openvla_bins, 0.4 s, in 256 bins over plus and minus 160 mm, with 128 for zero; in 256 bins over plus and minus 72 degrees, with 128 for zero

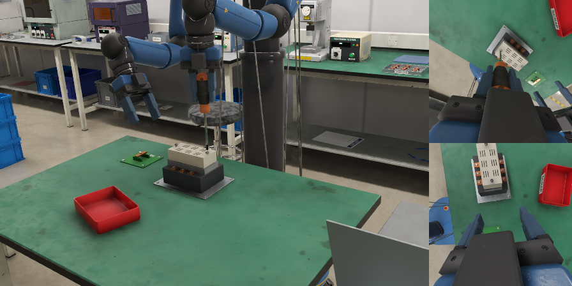R -195 -73 1305, 41 91 -10, -60 18 -78, 76. L -26 -117 1157, 5 92 38, -98 -2 18, 31. Base. Camera 560, -5 -93 -36

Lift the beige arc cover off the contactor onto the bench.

128 128 128 128 128 128 205 128 128 128 132 207 158 1 128 128 128
